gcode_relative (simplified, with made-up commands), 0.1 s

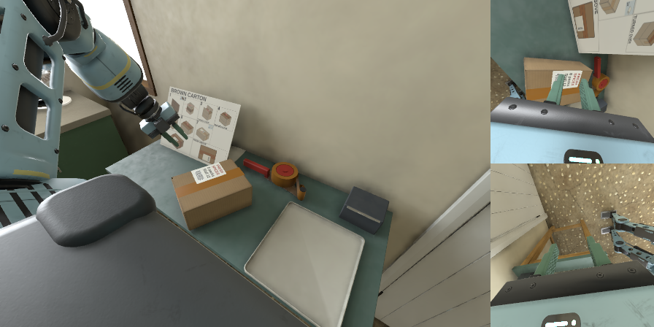R 421 -307 184, 1 0 -100, -100 -2 -1, 55. L 449 579 231, 42 -22 -88, 78 -40 47, 30. Base. Head 35 40. Camera 96 49 622, 62 44 -64, 58 -82 0

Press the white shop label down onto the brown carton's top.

T2 G91 G1 X-1.0 Y2.4 Z1.6
